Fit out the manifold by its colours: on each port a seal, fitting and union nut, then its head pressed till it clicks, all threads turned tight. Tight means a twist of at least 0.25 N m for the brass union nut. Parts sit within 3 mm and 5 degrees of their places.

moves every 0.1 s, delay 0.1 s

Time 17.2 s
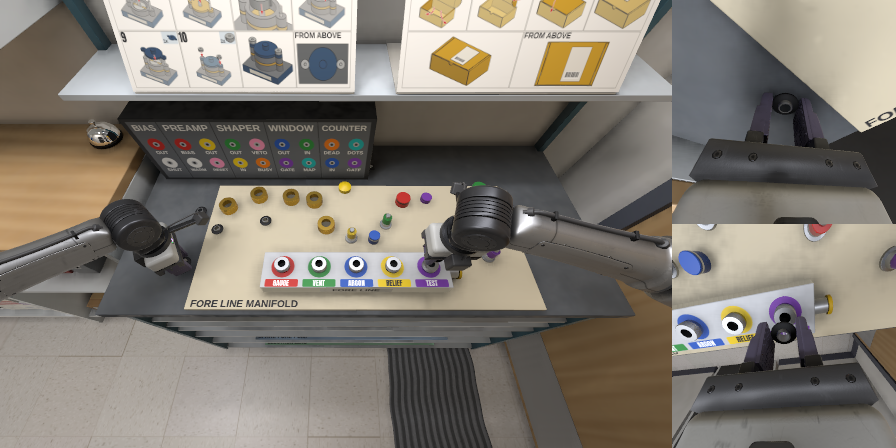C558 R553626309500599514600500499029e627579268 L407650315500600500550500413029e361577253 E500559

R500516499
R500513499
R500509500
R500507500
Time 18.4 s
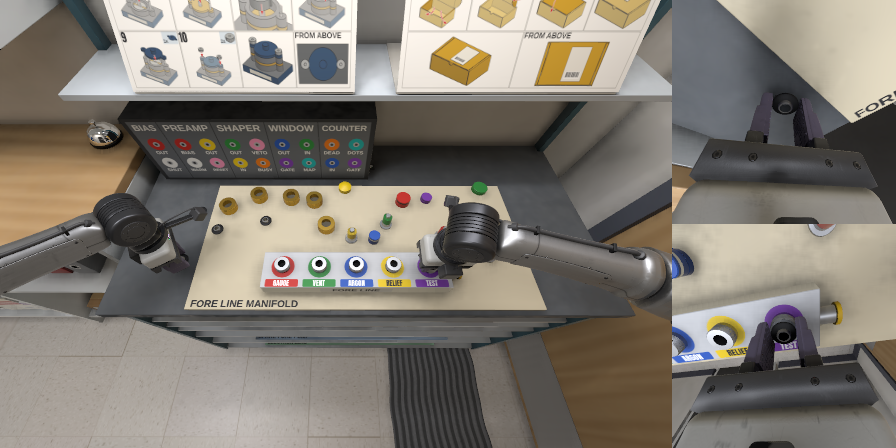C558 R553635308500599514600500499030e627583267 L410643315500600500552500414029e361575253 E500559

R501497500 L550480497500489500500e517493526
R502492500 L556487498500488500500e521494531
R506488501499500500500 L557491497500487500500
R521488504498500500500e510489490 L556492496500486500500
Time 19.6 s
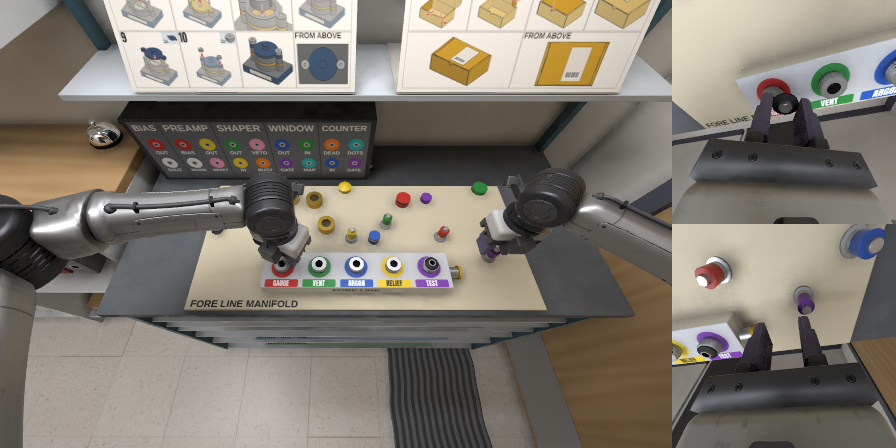C558 R588631317500600501600500499035e639578253 L479628310500600500591500459029e400572290 E500559

R509506502 L556494496500485500500
R503503501 L556494497500486500500
R501501500500500499500e499496502 L556495497500487499500
R500500500 L556495497501488499500
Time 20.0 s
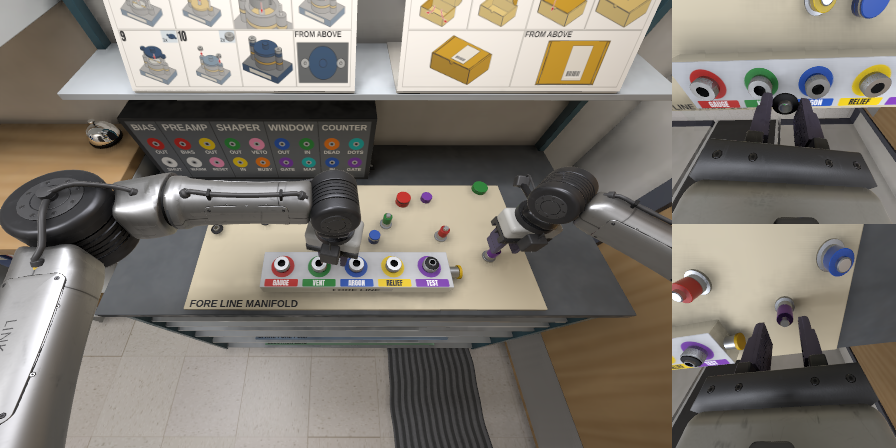C558 R593633318500600500600500499035e640578251 L503625309499600500598500480029e423571297 E500559

L554496497501490500500
L546499497500492500500
L536502497500494499500e535501499
L522504498e523498499
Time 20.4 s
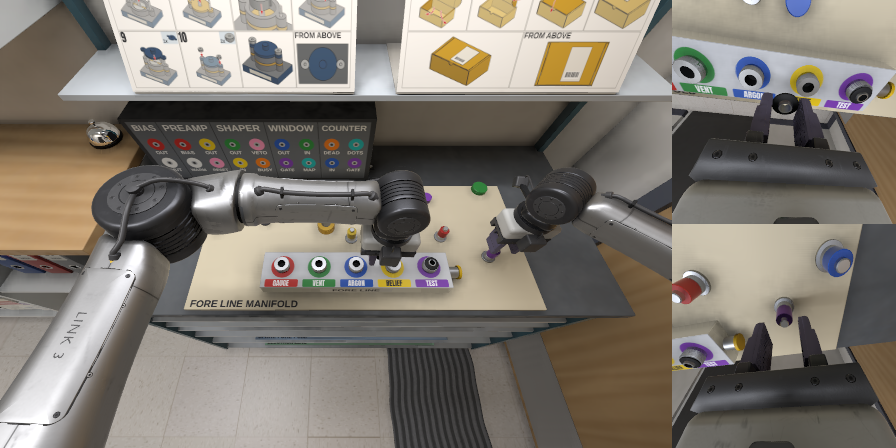C558 R593633318500600500600500499035e639578251 L526624307500600500600500496029e445572299 E500559

L511504500500499500500e511500499
L503502500500499500500
hold
hold
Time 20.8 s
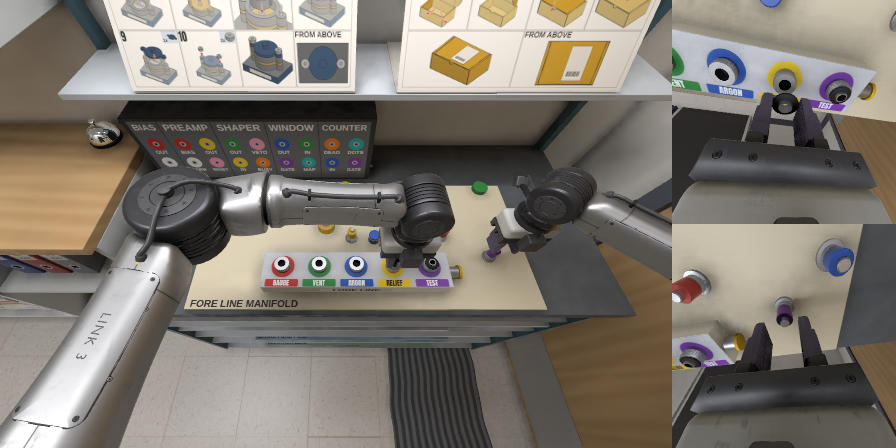C558 R593633318500600500600500499035e640577251 L533625307500600500600500499029e452572299 E500559

hold
L500500500
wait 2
R500505500 L500506500
R500511500 L500512500
R500517500 L500516500
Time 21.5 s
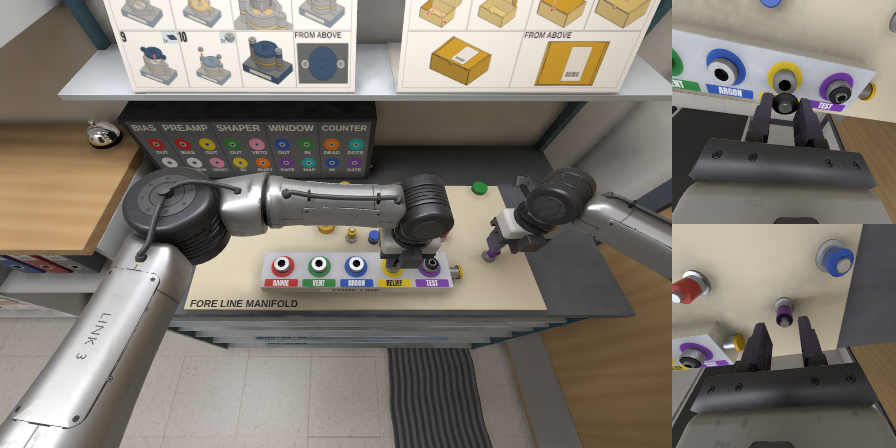C558 R593634318500600500600500499035e640578251 L533626307500600500600500500029e451573299 E500559

R501521500 L500517500
R501518500 L500514500
R500511500500500500465 L500509500
R499506500 L500506501
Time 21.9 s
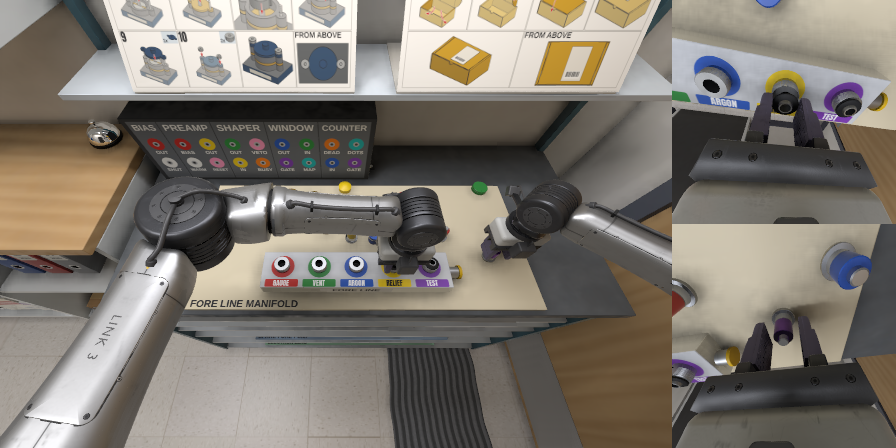C558 R594642318500600500600500499035e639581252 L533633307500600500600500499029e452577299 E500559

R500504501 L500506501
hold
hold
hold
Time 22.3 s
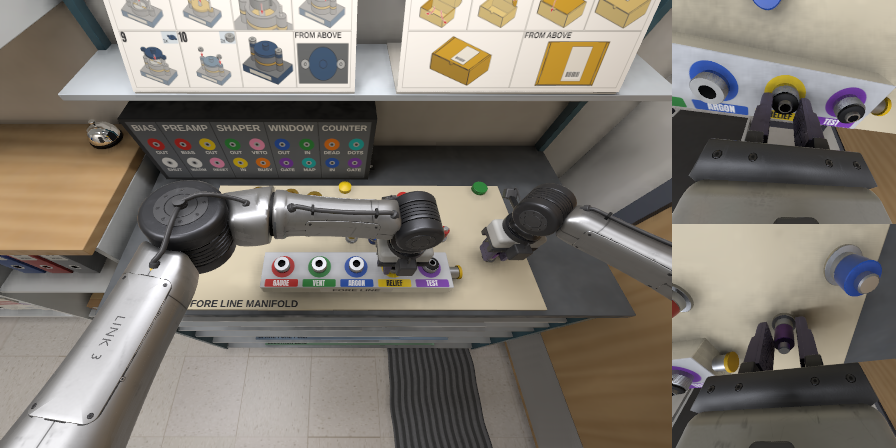C558 R594644318500600500600500499025e639582252 L533635307500600500600500500029e452578298 E500559

hold
hold
hold
R500494499 L500501500500500500514
R498487499
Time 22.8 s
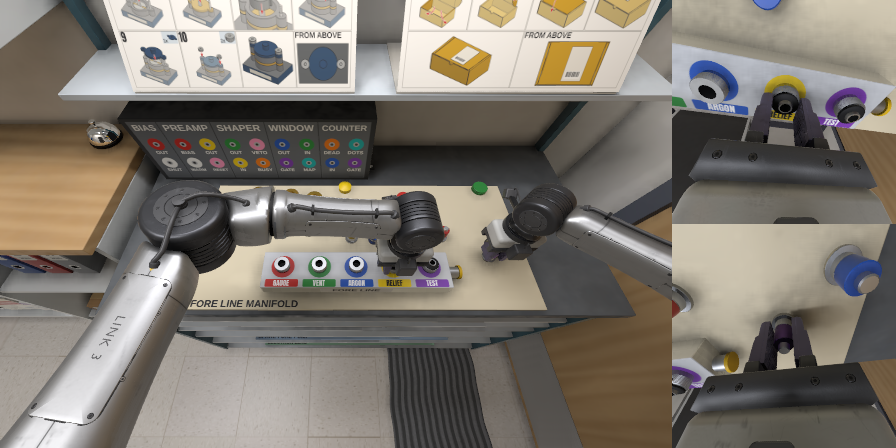C558 R594643318500600500600500499021e639582252 L533635307500600500600500500029e452578298 E500559

R489480497
R477475495 L500500499
R467474492 L500499499
R460475491 L500497500
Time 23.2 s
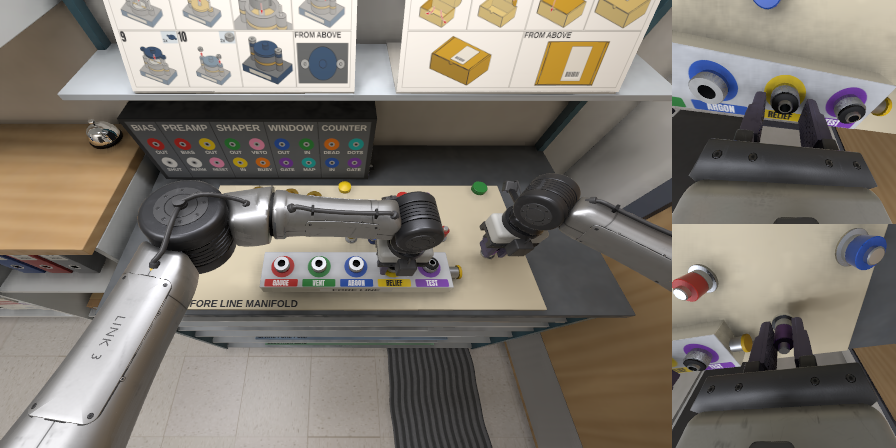C558 R587634316500600500600500499021e638579253 L533635307500600500600500500043e452578298 E500559

R457477490e488492519 L499491501
R456479490 L495486502
R456481489 L480483506
R457483489 L464484510
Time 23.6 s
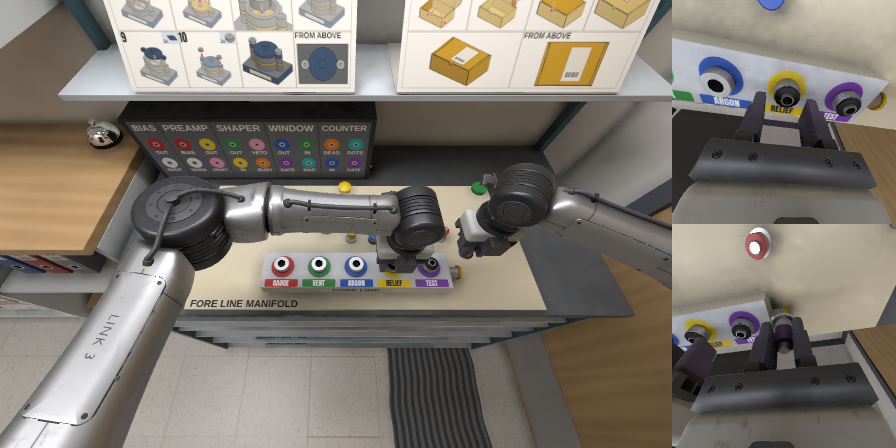C558 R568625312501600500600499499021e633577261 L531631307500600500600500499043e451576299 E500559

R463487492 L453490513e457490501
R473492494e487496515 L448497515
R484497496 L447501515
R492501498 L447503515
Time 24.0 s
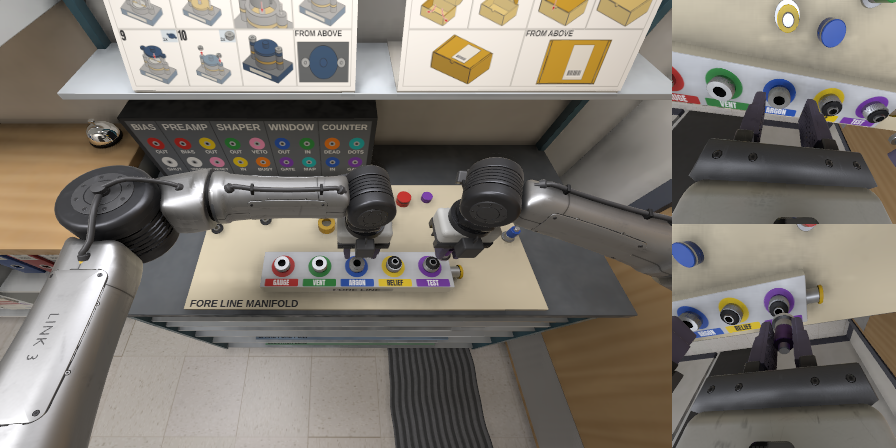C558 R554619309501600500600499499021e627575269 L510626313500600500600500500043e433572299 E500559

R497503499 L447505515
L447505515
L447504515
L447504515e460499484
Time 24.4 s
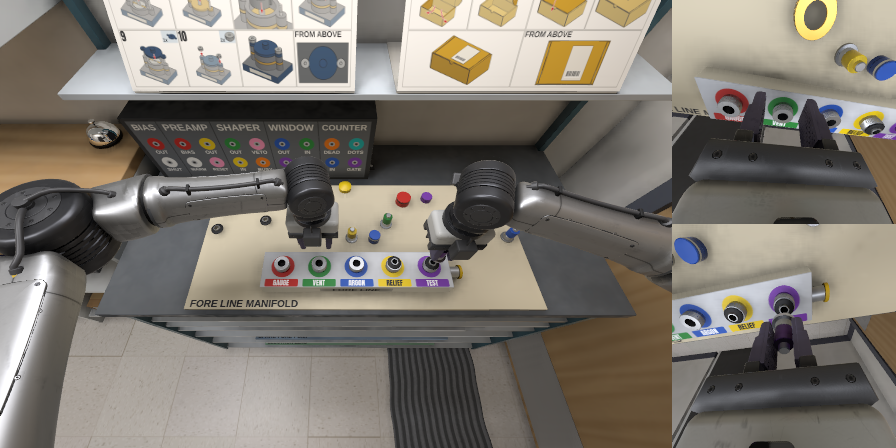C558 R553620308500600500600500499021e625575271 L487628320500600500600500499043e413573295 E500559

L447504515e463498483
R500500500 L447504515e465499482
L447505515e468499482
L448504515
